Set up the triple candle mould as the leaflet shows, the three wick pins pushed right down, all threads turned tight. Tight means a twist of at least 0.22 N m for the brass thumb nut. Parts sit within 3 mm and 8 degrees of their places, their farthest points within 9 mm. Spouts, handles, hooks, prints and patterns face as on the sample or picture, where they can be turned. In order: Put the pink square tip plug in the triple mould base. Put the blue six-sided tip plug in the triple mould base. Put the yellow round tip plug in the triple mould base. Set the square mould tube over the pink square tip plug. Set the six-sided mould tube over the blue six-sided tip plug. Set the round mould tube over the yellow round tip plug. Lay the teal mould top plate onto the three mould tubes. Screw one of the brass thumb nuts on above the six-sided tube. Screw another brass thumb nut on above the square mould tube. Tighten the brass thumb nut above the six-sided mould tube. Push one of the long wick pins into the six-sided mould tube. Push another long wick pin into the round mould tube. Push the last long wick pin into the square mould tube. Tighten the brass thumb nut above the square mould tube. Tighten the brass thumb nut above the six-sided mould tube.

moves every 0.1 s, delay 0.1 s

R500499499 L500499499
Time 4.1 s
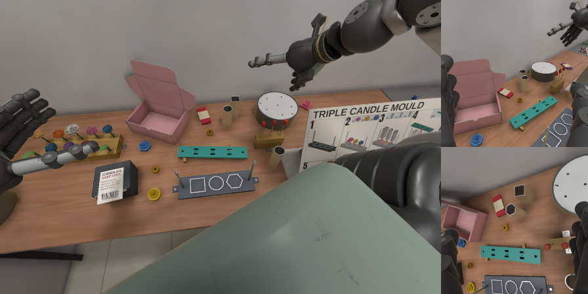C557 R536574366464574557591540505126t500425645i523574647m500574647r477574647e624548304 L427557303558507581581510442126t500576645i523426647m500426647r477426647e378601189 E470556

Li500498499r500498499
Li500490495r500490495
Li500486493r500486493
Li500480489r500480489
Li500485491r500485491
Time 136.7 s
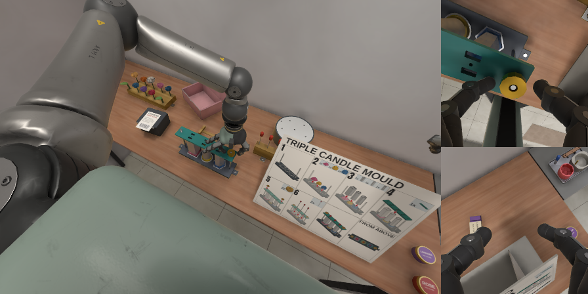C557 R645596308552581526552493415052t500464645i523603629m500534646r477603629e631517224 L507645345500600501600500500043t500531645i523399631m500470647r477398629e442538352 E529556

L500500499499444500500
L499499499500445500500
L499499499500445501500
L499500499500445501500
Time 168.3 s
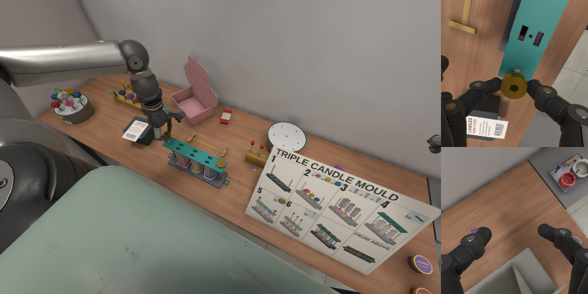C557 R645596308553581526552493415052t500464645i523603629m500534646r477603629e631517224 L444637360500600501476501403025t500522644i523422644m500479646r477418644e382544324 E529556

hold
L501499498
hold
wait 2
L500499499500480500500
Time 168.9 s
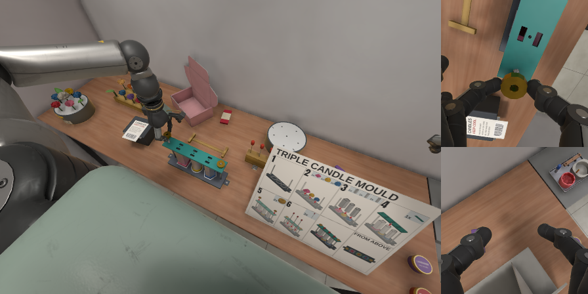C557 R645596308553581526552493415052t500464645i523603629m500534646r477603629e631517224 L444637360500600501476501403025t500522644i523422644m500479646r477418644e382544324 E529556

L500499499500464500500
L500499499500473500500
hold
hold
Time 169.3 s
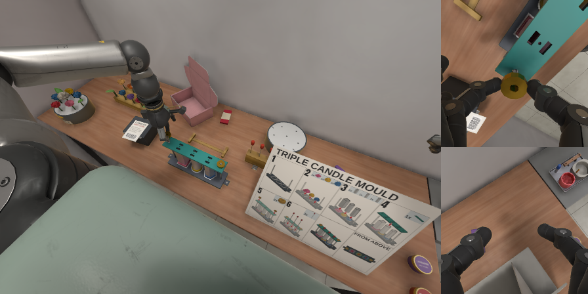C557 R645596308553581526552493415052t500464645i523603629m500534646r477603629e631517224 L444637360500600502511502401025t500522644i523422644m500479646r477418644e383545324 E529556

hold
L498506498
L497512497499500500500
L497513498
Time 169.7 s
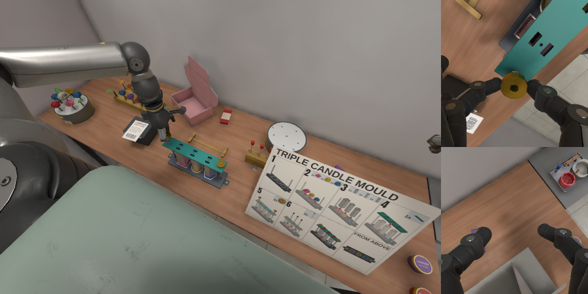C557 R645596308553581526552493415052t500464645i523603629m500534646r477603629e631517224 L443639360500600501511501401025t500522644i523422644m500479646r477418644e383545324 E529556

L499510499
L499509499
L500508499500500500500
L500505499
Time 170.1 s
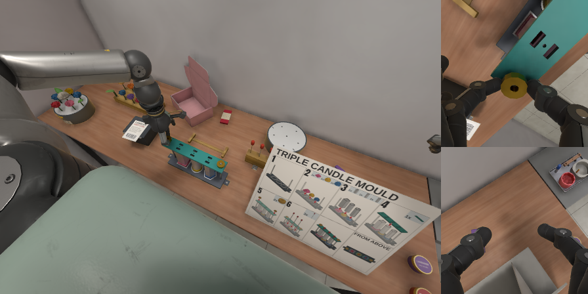C557 R645596308553581526552493415052t500464645i523603629m500534646r477603629e631517224 L443644360500600500511500401025t500522644i523422644m500479646r477418644e383546325 E529556

L499502499
hold
hold
L499500499500522500500t500483494m500524490e502497503
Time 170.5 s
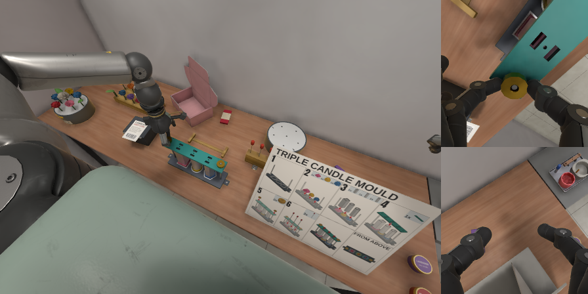C557 R645596309553581526552493415052t500464645i523603629m500534646r477603629e631517225 L443644360500600500511500401025t500522644i523422644m500479646r477418644e383546325 E529556

L499500499500544500500t500481493m500527489
L500500499501553500500
L500500499501554500500
L500500499500554500500
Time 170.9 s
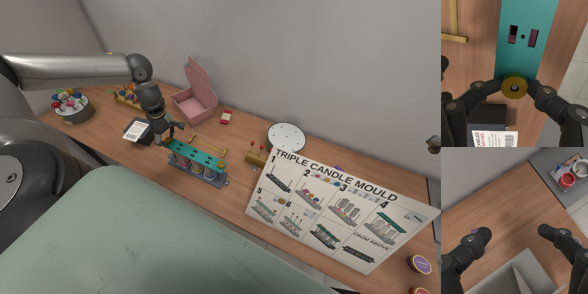C557 R645597309553581526552493415052t500464645i523603629m500534646r477603629e631517225 L443645360500600501443500418024t500522644i523422644m500480646r477418644e383547325 E529556

Re499500502 L500500499500554500500e502497503
L500500499500554500500
L499499498501553500500
L499500498501554500500
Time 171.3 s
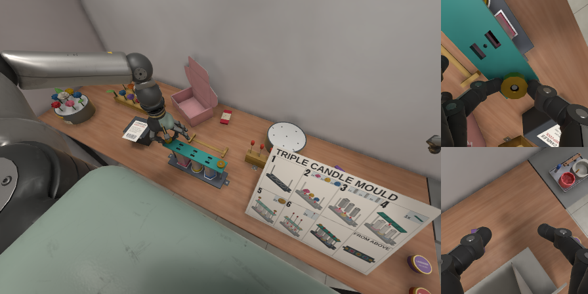C557 R645597308553581526552493415052t500464645i523603629m500534646r477603629e631517225 L443645359500600500401500484024t500522644i523422644m500480646r477418644e383546325 E529556

L500500499500553500500
L500500499500554500500e503498502
L500500499500554500500
L499500498501554500500
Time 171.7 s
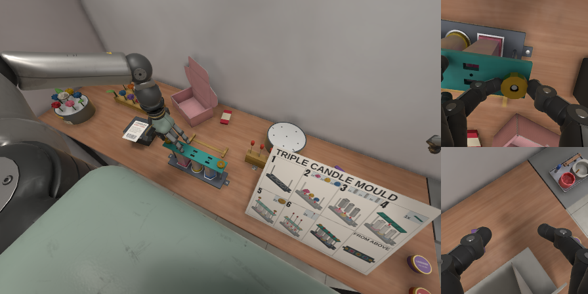C557 R645597309553581526552493415052t500464645i523603629m500534646r477603629e631517225 L443645360500600500419500559024t500522644i523422644m500480646r477418644e384546325 E529556

L499500498501554500500
Re499500502 L499500498500554500500e503497503
L500500499500553500500
L500500499501554500500
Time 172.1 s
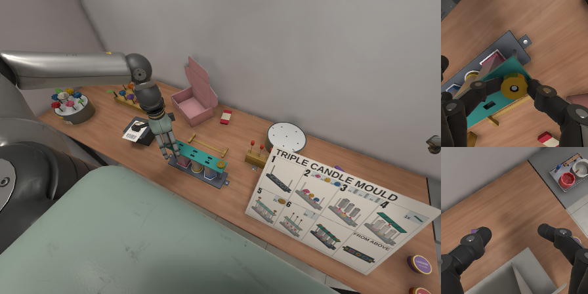C557 R645597308553581526552493415052t500464645i523603629m500534646r477603629e631516224 L443645360500600500485500599024t500522644i523422644m500480646r477418644e384545325 E529556

L499500498501554500500
L499500499500553500500
L499500499500553500500
L500500499501554500500e503497502
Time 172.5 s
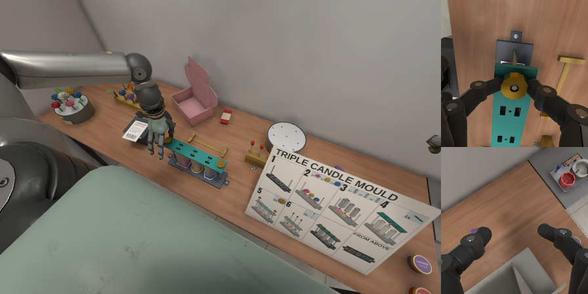C557 R645597308553581526552493415052t500464645i523603629m500534646r477603629e631516224 L443645360500600500561500580024t500522644i523422644m500480646r477418644e383545325 E529556

L500500499501554500500
L499500499501554500500
L499500499501553500500
Re499500502 L500500499501554500500e503497503
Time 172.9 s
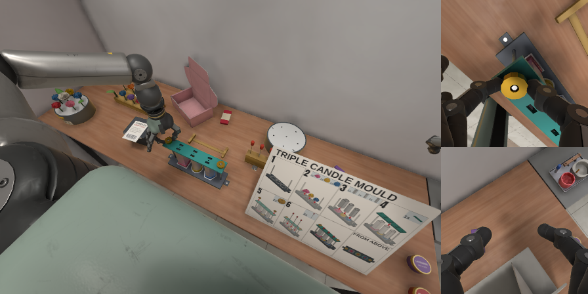C557 R645597308553581526552493415052t500464645i523603629m500534646r477603629e631516225 L443645360500600500599500512024t500522644i523422644m500480646r477418644e384545326 E529556

Re500504501 L500500499500554500500
L500500499500553500500
L500500499500550500500
L500500499501532500500
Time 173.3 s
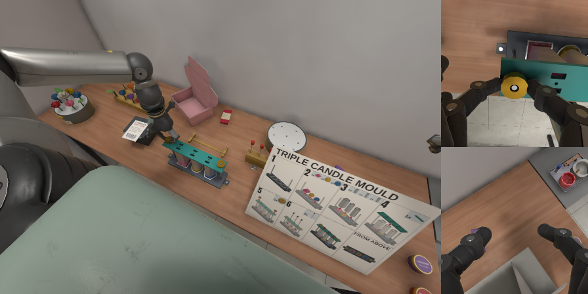C557 R645596309552581526552493415052t500464645i523603629m500534646r477603629e631516224 L443645360499600500579500439024t500522644i523422644m500480646r477418644e384544326 E529556

hold
L499500499500502499500
hold
hold
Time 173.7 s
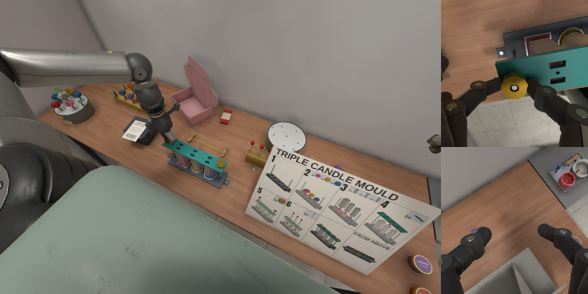C557 R645596309553581526552493415052t500464645i523603629m500534646r477603629e631517224 L443645360500600500572500431024t500522644i523422644m500480646r477418644e384544326 E529556

Lt500486495m500520492
Lt500495499m500507498
Lt500501500m500500501
Lm500499500
Lt500501500
L500500499
Lt500503500i500497499m500497500r500497499
Lt500507500i500490495m500493500r500491495
Lt500508500i500487493m500492500r500490494
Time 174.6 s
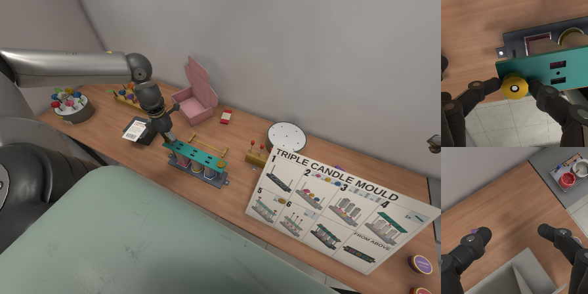C557 R645596308553581526552493415052t500464645i523603629m500534646r477603629e631516224 L443645360500600500572500431033t500526645i523419643m500475646r477414642e384544325 E529556

Lt500505500i500486492m500495500r500492495
Lt500502500i500488492r500489491
Li500490493
L500499499500496500500i500492493r500491493
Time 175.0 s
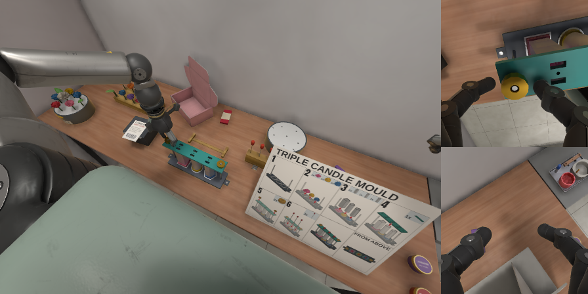C557 R645596308553581526552493415052t500464645i523603629m500534646r477603629e631516224 L443645360500600500572500431042t500531645i523404634m500471646r477406636e384544325 E529556

L500499499500478500500i500494495e503497502
L500499499500458501500r500494495
L500498499500448501500
L500499499499446500500r500497497
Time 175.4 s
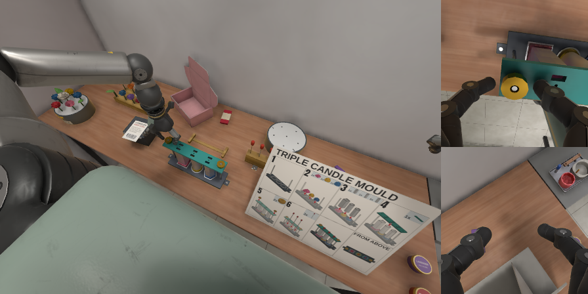C557 R645597308553581526552493415052t500464645i523603629m500534646r477603629e631517224 L443645360499600500597501476042t500531645i523398629m500471646r477400631e384544326 E529556

L500499499500445499500
L500499499500445500500r500498498e502499501
L500499499500447500500r500496497
L500499499500446500500
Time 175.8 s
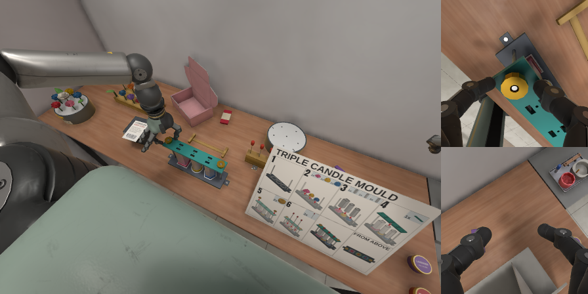C557 R645597308553581526552493415052t500464645i523603629m500534646r477603629e631517224 L443645360500600500584500554042t500531645i523398629m500471646r477400631e384545326 E529556

L499499498499446500500r500498498
L500499499499445500500
Re499500502 L500499499500446500500e503498503
L500499499500446500500
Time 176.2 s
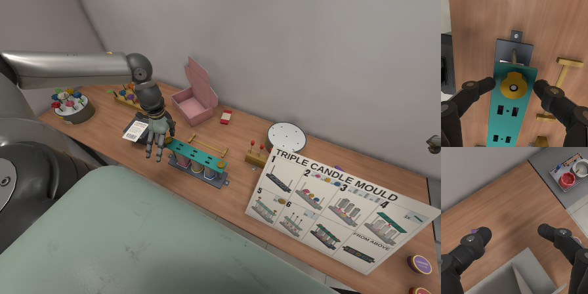C557 R645597308553581526552493415052t500464645i523603629m500534646r477603629e631516224 L443645360500600500519500598042t500531645i523398629m500471646r477398629e384545326 E529556

L500498499500447500500
L499500498499446500500
L500499499499445500500
L500499499499446500500
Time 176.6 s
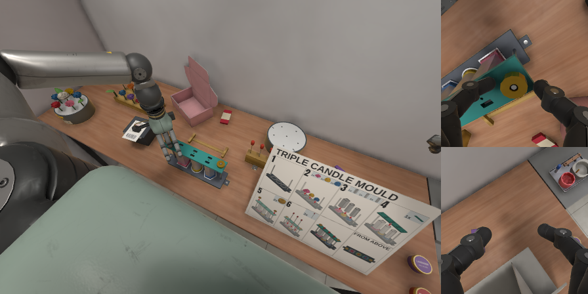C557 R645596308553581526552493415052t500464645i523603629m500534646r477603629e631516224 L443645360500600500443500582042t500531645i523398629m500471646r477398629e384545325 E529556

L500499499500446500500
Re500500501 L500499499500446500500e502498502
L499499498500446500500
L500499499500447500500
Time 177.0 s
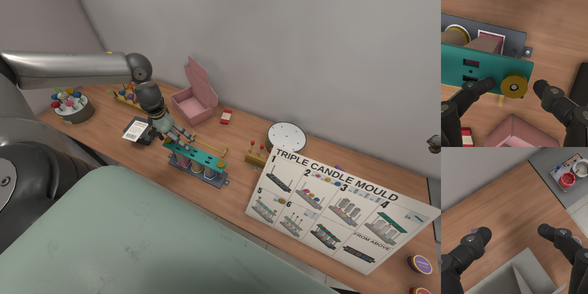C557 R645596308553581526552493415052t500464645i523603629m500534646r477603629e631516224 L443645360500600501401500515042t500531645i523398629m500471646r477398629e383545325 E529556

L500499499499446500500
L500499499499446500500
L500499499499446500500
L500499499500446500500e501499501
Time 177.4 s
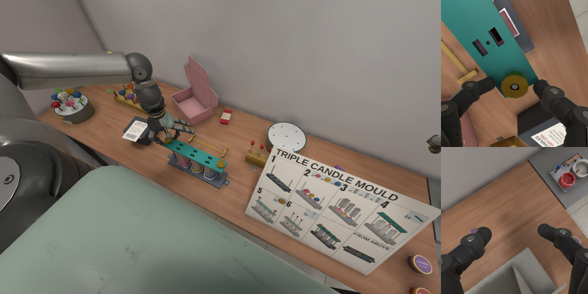C557 R645596308553581526552493415052t500464645i523603629m500534646r477603629e631516224 L443645360500600500420500440042t500531645i523398629m500471646r477398629e384546325 E529556

L500499499500446500500
L500499499500449500500
L499499499500468500500
hold
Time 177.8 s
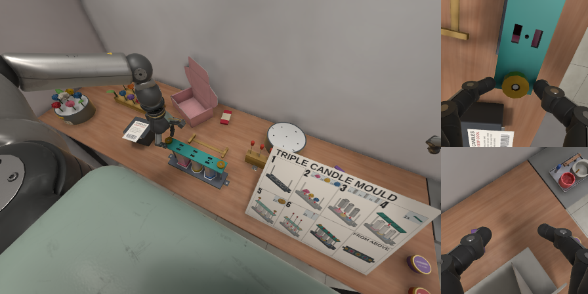C557 R645597308553581526552493415052t500464645i523603629m500534646r477603629e631517225 L443645360500600500475500403042t500531645i523398629m500471646r477398629e383547325 E529556

hold
hold
L501499498500497500500t500496500m500503500
L501499498500494500500t500495500m500504500
L501498499500494500500t500495500m500504500
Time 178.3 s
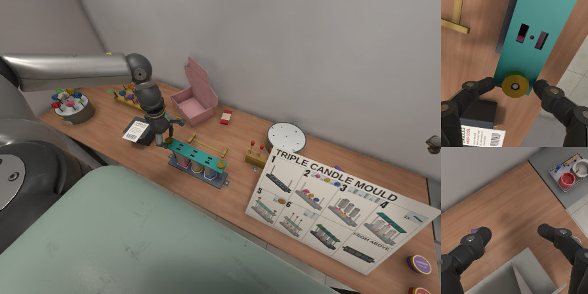C557 R645597308553581526552493415052t500464645i523603629m500534646r477603629e631517225 L443645360500600500480500402040t500530645i523398629m500472646r477398629e383547325 E529556

L501498499500494500500t500495500m500504500
Lt500495500m500504500
Lt500495500m500504500
Lt500499500m500504500
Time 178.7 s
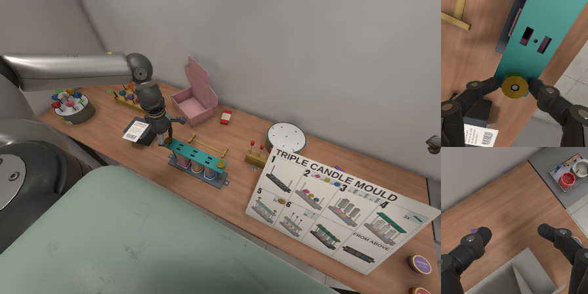C557 R645597308553581526552493415052t500464645i523603629m500534646r477603629e631516225 L443645360500600500486500401030t500524645i523398629m500477646r477398629e383547325 E529556

Lt500501500m500504501
Lt500494498i500501501m500508498
Lt500481493i500504503m500525489r500505504
Lt500470486i500506505m500539477r500506505
Lt500468484i500506505m500542474r500506505
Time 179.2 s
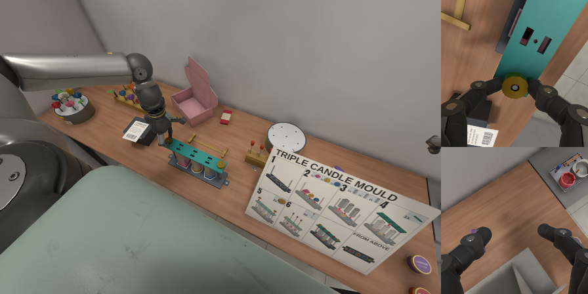C557 R645597308553581526552493415052t500464645i523603629m500534646r477603629e631516224 L443645360500600500486500401024t500522644i523401632m500480646r477401632e383547325 E529556

L499499499500511500500t500468484i500506505m500542474r500506505
L499499499501532500500i500506505r500506505
Re499500502 L499498499501547500500i500507505r500507505e503496503
L499498499501552500500i500507504r500507504
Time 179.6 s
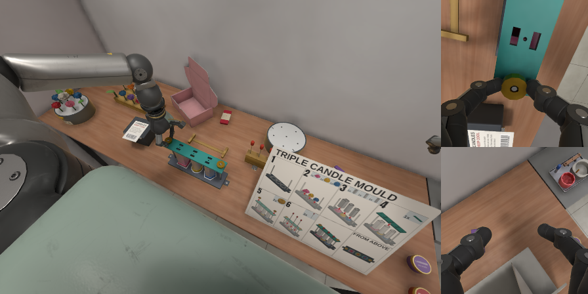C557 R645597308553581526552493415052t500464645i523603629m500534646r477603629e631516225 L443645359500600500448500414023t500521644i523408637m500480645r477407638e384546325 E529556

L500499500500552500500i500507504r500505503
L500499500500553500500i500507504r500506503
L500498500501553500500i500507504r500507504
L500498500501553500500i500507504
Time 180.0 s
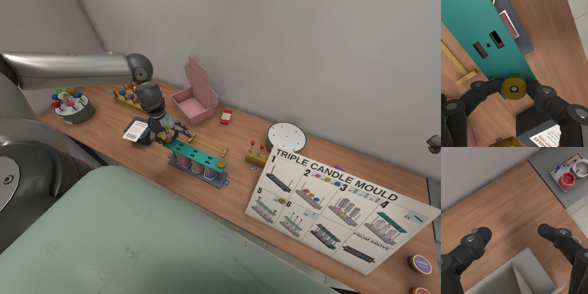C557 R645597309553581526552493415052t500464645i523603629m500534646r477603629e631516225 L443645359500600500403500474023t500521644i523416642m500480645r477415642e384546325 E529556

L501499500501552500500i500506503r500506503
Re499500502 L501499500501553500500e503496503
Re501504501 L502498500501553500500
L502498500500552500500
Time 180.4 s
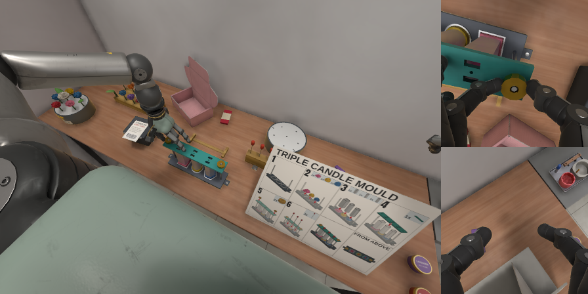C557 R645596309553581526552493415052t500464645i523603629m500534646r477603629e631516225 L443645359499600500413499549023t500521644i523421645m500480645r477421645e384545326 E529556

L502499499500552500500
L502499499500554499500
L503498499501553499500
L503498498501552500500
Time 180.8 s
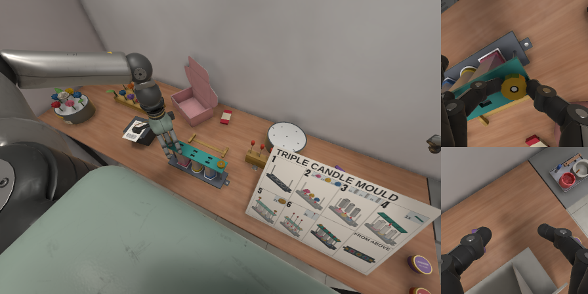C557 R645596309553581526552493415052t500464645i523603629m500534646r477603629e631517224 L443645359500600500472500596023t500521644i523422645m500480645r477421645e384545325 E529556

L503498498501553500500
L503499498500553500500e502496502
L503499497500552500500
L502498497500553500500
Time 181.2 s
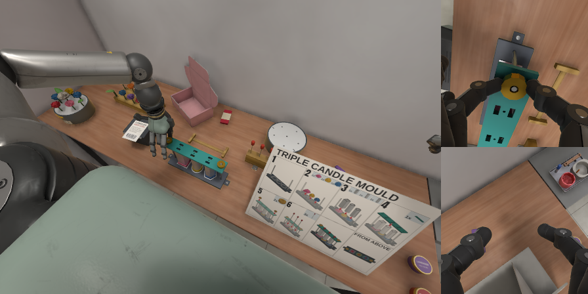C557 R645596308553581526552493415052t500464645i523603629m500534646r477603629e631517224 L443645360499600500546500589023t500521644i523422645m500480645r477421645e384544325 E529556

L502499497500553499500
L502499496500553499500
L502498496500553500500e501496502
L501499496500553500500e502496503
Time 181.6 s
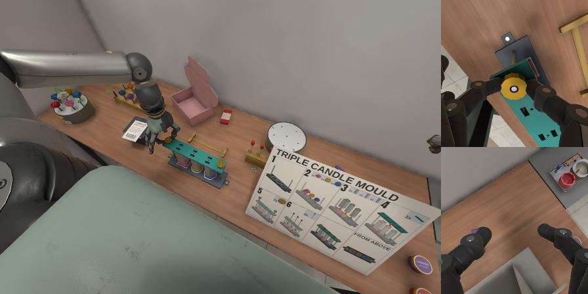C557 R645596308553581526552493415052t500464645i523603629m500534646r477603629e631517224 L443645360500600500595500530023t500521644i523422645m500480645r477421645e384544325 E529556

L501499496500552500500e501497502
L501499496500553500500e500498502
L501499496500553500500e503499503
L500499497500553499500e501499501
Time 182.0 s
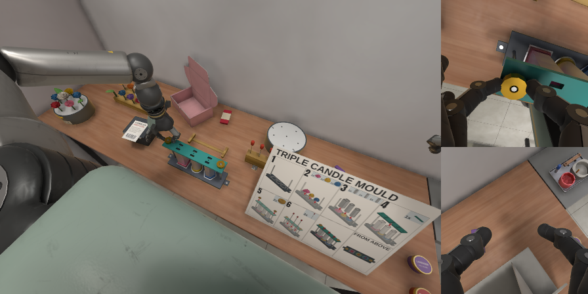C557 R645597308553581526552493415052t500464645i523603629m500534646r477603629e631517224 L443645360499600500590501456023t500521644i523422645m500480645r477421645e384544326 E529556

L500499497500541499500
L499498497500520500500
hold
hold
